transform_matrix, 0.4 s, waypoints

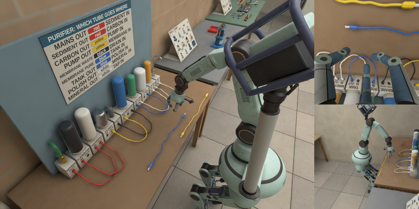R 415 -79 908, 19 -5 -98, 45 89 3, 46, tips 0 -52 147, 18 11 146, -18 11 146. Base. Camera 48 754 1766, 37 -63 -68, -86 -51 0
matrix: -0.875 0.448 0.185 0.415 0.446 0.893 -0.055 -0.079 -0.190 0.035 -0.981 0.908; gripper: 0.046; thumb: 0.000 -0.052 0.147; index: 0.018 0.011 0.146; middle: -0.018 0.011 0.146
base: 0.000 0.000 0.000

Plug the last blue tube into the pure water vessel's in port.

matrix: -0.997 0.061 0.037 0.386 0.059 0.998 -0.035 -0.090 -0.039 -0.033 -0.999 0.893
